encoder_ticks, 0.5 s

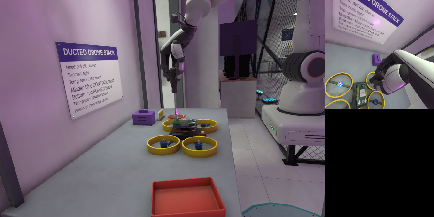R joints -18 -4 114 -52 60 52, 572 70 1143, -2 0 -100, 84 -55 -1, 25, tips 22 42 177, 34 88 178, 9 89 178, -14 60 81, -31 59 72. Torso joints 562. Base. Camera 383 887 1215, 28 -93 -25, -96 -27 -8
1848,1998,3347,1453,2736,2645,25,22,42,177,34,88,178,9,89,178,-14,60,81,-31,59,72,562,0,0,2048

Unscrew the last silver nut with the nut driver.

1960,1940,3404,1810,2495,2130,10,23,60,172,32,78,176,9,82,175,-14,61,79,-31,59,72,562,0,0,2048
